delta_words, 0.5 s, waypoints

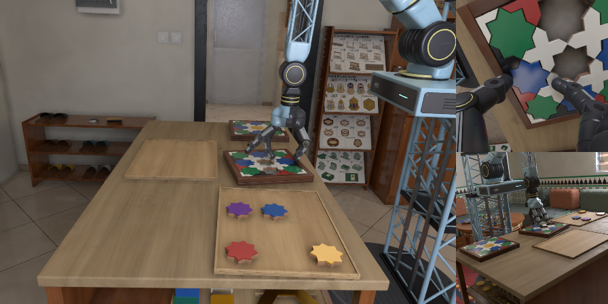R 212 416 1128, 0 100 0, -98 0 20, 59, tips 0 -42 176, 30 124 157, 0 41 178, -30 124 157. Base. Camera 466, 1 34 94, 100 -4 0

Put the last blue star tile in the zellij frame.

R left 6 up 28 near 26 tipaway 0 close 1t500499500i500500500m500499501r500500500 B500500500
